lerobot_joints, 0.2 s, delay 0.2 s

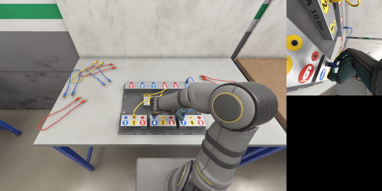R joints 31 20 53 134 103 -74 -91, 366 -55 65, -34 -58 -74, 86 -51 1, 6, tips 14 26 90, 15 53 91, 6 36 57. Torso joints 523. Base. Head 0 50. Camera 16 159 651, 64 0 -77, 0 -100 0
{"j1.pos": 30.8, "j2.pos": 20.2, "j3.pos": 52.8, "j4.pos": 133.7, "j5.pos": 103.0, "j6.pos": -74.5, "j7.pos": -90.8, "grip.pos": 7, "thumb_x.pos": 13.9, "thumb_y.pos": 26.2, "thumb_z.pos": 89.5, "index_x.pos": 14.8, "index_y.pos": 53.0, "index_z.pos": 90.8, "middle_x.pos": 5.6, "middle_y.pos": 36.3, "middle_z.pos": 57.3, "t1.pos": 522.6, "forward.pos": 0.0, "left.pos": 0.0, "turn_left.pos": 0.0, "pan.pos": 0.0, "tilt.pos": 50.0}

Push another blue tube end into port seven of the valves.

{"j1.pos": 30.7, "j2.pos": 20.3, "j3.pos": 52.8, "j4.pos": 133.8, "j5.pos": 102.9, "j6.pos": -74.5, "j7.pos": -90.6, "grip.pos": 24, "thumb_x.pos": 13.8, "thumb_y.pos": 16.9, "thumb_z.pos": 90.2, "index_x.pos": 14.1, "index_y.pos": 60.7, "index_z.pos": 91.3, "middle_x.pos": 4.5, "middle_y.pos": 36.9, "middle_z.pos": 65.8, "t1.pos": 522.8, "forward.pos": 0.0, "left.pos": -0.1, "turn_left.pos": 0.0, "pan.pos": 0.0, "tilt.pos": 50.0}
